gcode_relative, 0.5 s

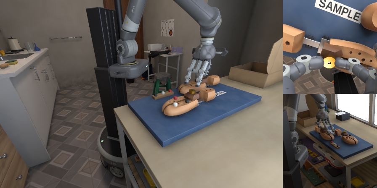R 545 -87 91, 0 0 -100, -44 -90 0, 19, tips 0 -24 157, 30 99 175, 0 19 159, -30 99 175. Base. Camera 497 -854 343, -34 83 -43, 93 36 -5

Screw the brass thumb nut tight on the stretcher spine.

G91 G1 X-0.9 Y0.8 Z0.0 A0.0 B0.1 C-36.3 S4.2
